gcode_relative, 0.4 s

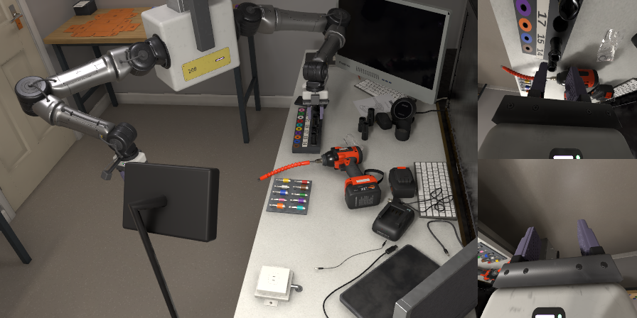R 310 -441 169, 0 0 -100, -84 -55 0, 64. L 393 274 138, 16 -14 -98, 67 75 0, 33. Base. Camera 1481 -670 1091, -69 37 -62, 55 83 -12

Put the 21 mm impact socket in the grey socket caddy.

T2 G91 G1 X-0.1 Y0.1 Z0.3
M100 (base) 26.0 -27.4 11.2
